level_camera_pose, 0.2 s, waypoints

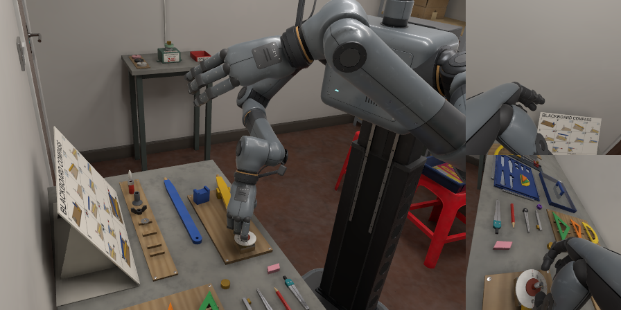R 71 719 857, 3 99 14, -27 14 -95, 20, tips 17 21 108, 26 71 109, 6 44 72, -13 40 64. L -5 233 690, -42 64 65, 83 -2 55, 96, tips 17 13 122, 29 -106 124, 6 -107 125, -18 -107 121. Camera 791, 3 49 87, 100 -6 0
R518680464503599514473514405020t500500500i500500500m500500500r500500500 L499558422458564565583498555096t500500500i500500500m500500500r500500500

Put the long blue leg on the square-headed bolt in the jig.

R518679464503599514473514405020m500500502r500500502
